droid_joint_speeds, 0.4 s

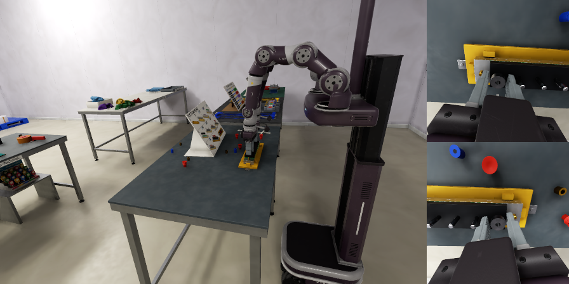R joints -17 42 40 83 -1 15 4, 421 -82 70, 0 0 -100, 22 -98 0, 34. L joints -13 49 26 94 -2 10 7, 421 109 69, 1 0 -100, -13 -99 0, 34. Torso joints 866. Base. Camera 244 1209 569, 31 -88 -36, -95 -30 -7

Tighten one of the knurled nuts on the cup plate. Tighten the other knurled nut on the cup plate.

[0.01, 0.01, -0.01, 0.00, 0.05, 0.00, -2.17, 0.64, 0.00, -0.01, 0.02, -0.02, 0.02, 0.01, 2.09, 0.64, 0.000, 0.000, 0.000, 0.000]
